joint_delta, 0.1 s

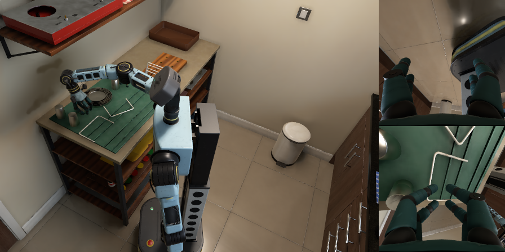R joints 94 44 -104 53 -70 100 26, 521 -357 968, -32 14 -94, -90 27 34, 13, tips 19 -15 131, 19 15 131, -19 15 131, -19 -14 131. L joints -12 32 -76 42 -122 17 -22, -63 328 450, -31 -5 -95, 70 -68 -19, 112, tips 19 66 131, 19 -66 131, -19 -66 131, -19 66 131. Torso joints 716. Base. Camera 97 857 2128, -10 -69 -72, -99 5 10

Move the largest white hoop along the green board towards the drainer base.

R500531498523507486600499t500500500i500500500m500500500r500500500 L500500500500501500500500 B500500500
